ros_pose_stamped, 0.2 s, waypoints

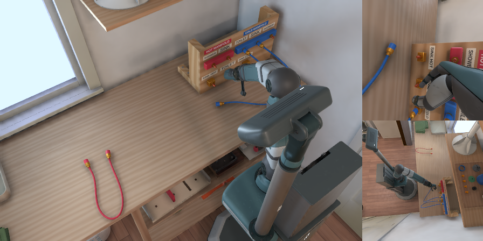R 547 -238 138, 13 -65 -75, 91 38 -17, 14, tips 15 27 124, 15 67 125, 6 43 74. Base. Camera -252 579 1273, 53 -31 -79, -57 -82 -5
pose: {position: {x: 0.5467, y: -0.2378, z: 0.1376}, orientation: {x: 0.492, y: 0.796, z: -0.256, w: 0.241}}
gripper: {position: 0.0137}
thumb: {thumb_x: 0.0150, thumb_y: 0.0266, thumb_z: 0.1241}
index: {index_x: 0.0153, index_y: 0.0671, index_z: 0.1253}
middle: {middle_x: 0.0064, middle_y: 0.0435, middle_z: 0.0741}
base: {forward: 0.0000, left: 0.0000, turn_left: 0.000}

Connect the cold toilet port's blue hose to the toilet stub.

pose: {position: {x: 0.5394, y: -0.2170, z: 0.1171}, orientation: {x: 0.585, y: 0.760, z: -0.186, w: 0.213}}
gripper: {position: 0.0133}
thumb: {thumb_x: 0.0152, thumb_y: 0.0260, thumb_z: 0.1239}
index: {index_x: 0.0153, index_y: 0.0666, index_z: 0.1252}
middle: {middle_x: 0.0063, middle_y: 0.0437, middle_z: 0.0748}
